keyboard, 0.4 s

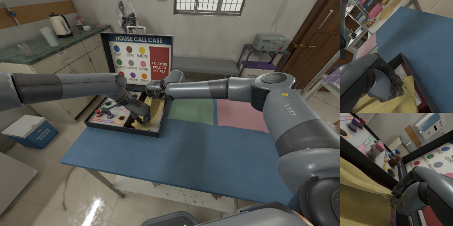R -103 466 590, -16 94 29, -88 -26 39, 0, tips 17 40 122, 24 55 125, 6 52 124, -14 43 56. L -130 474 395, 1 100 6, -99 0 13, 0, tips 16 -36 125, 24 -52 125, 6 -49 125, -13 -41 58. Base. Head -11 46. Camera 520, 0 72 70, 100 0 0

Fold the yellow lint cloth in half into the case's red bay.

R> d1 r35 w2 k1 q2 l3 L> a7 r39 i3 l1 ring 0 -2 -2
